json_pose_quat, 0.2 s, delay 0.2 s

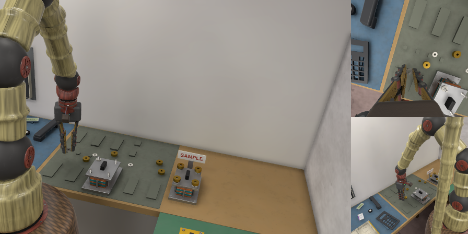R 435 207 74, 0 0 -100, 68 -74 0, 18. Base. Camera -430 -691 883, 78 41 -47, 52 -85 12
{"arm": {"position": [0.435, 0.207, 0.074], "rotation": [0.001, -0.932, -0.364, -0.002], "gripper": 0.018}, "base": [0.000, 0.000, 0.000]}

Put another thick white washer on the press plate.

{"arm": {"position": [0.407, 0.117, 0.101], "rotation": [-0.001, -0.961, -0.277, 0.001], "gripper": 0.015}}
